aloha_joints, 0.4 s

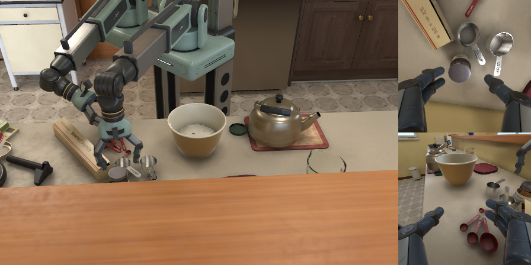R joints -23 80 172 66 -87 -12, 499 260 98, -36 84 -41, 91 41 4, 77, tips 0 -48 145, 12 47 147, -12 47 147. L joints 25 95 221 -2 -90 -63, 640 459 111, 5 6 -100, -80 60 0, 73, tips 0 46 145, 12 -45 147, -12 -45 147. Torso joints 693. Camera 1155 1197 895, -60 -51 -61, -65 76 1
[0.441, 1.652, 0.221, -0.038, -1.579, -1.091, 0.58, 0.000, 0.046, 0.145, 0.012, -0.045, 0.147, -0.012, -0.045, 0.147, -0.397, 1.393, 0.172, 1.155, -1.511, -0.208, 0.61, 0.000, -0.048, 0.145, 0.012, 0.047, 0.147, -0.012, 0.047, 0.147, 0.693]

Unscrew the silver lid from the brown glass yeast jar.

[0.430, 1.641, 0.227, -0.037, -1.565, -1.164, 0.59, 0.000, 0.046, 0.145, 0.012, -0.045, 0.146, -0.012, -0.045, 0.146, -0.403, 1.368, 0.172, 1.198, -1.484, -0.186, 0.62, 0.000, -0.047, 0.146, 0.012, 0.047, 0.147, -0.012, 0.047, 0.147, 0.693]
